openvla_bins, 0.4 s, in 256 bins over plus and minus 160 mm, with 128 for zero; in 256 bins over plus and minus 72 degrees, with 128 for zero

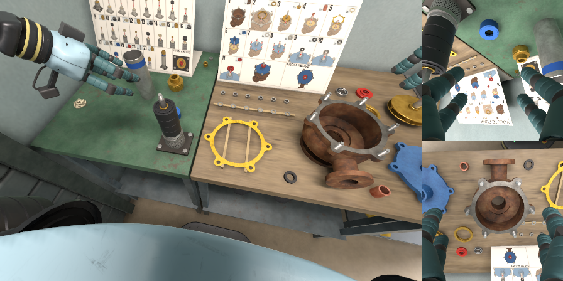R 365 -92 253, 0 53 85, -98 -18 11, 112, tips 19 -66 131, 19 66 131, -19 66 131, -19 -66 131. L -209 -151 397, 48 3 88, -68 -61 40, 64, tips 19 40 131, 19 -40 131, -19 -40 131, -19 40 131. Base. Camera 1287, 0 -53 -85

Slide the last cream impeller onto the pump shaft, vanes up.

128 128 128 128 128 128 255 128 128 128 128 128 128 128 128 128 128 128 128 57 115 166 129 97 80 145 128 128 128 128 128 128 128 128 128 128 128 128 128 128 128
